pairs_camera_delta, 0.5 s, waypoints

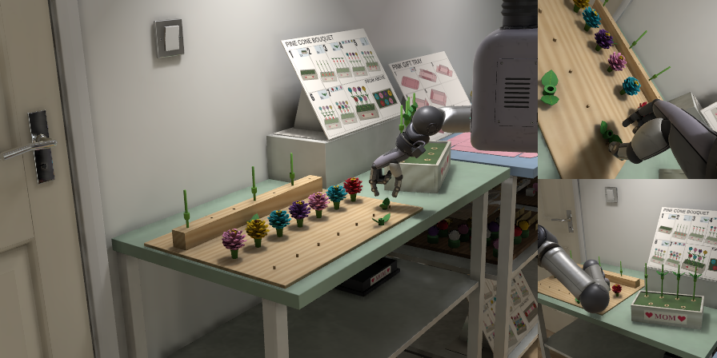R 281 32 1676, 5 96 27, -91 -7 40, 18, tips 12 18 104, 13 61 106, 6 36 62, -8 34 56. Base. Camera 1311, -5 -96 -27

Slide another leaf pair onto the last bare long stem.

position x=+2 y=+26 z=+6 rotation rx=-0.3 ry=+0.0 rz=-0.1 grip=-13 thumb thumb_x=+0 thumb_y=+7 thumb_z=+0 index index_x=+0 index_y=-13 index_z=+0 middle middle_x=+0 middle_y=+0 middle_z=-1 ring ring_x=+0 ring_y=+0 ring_z=+0 | base forward=+0 left=+0 turn_left=+0.0
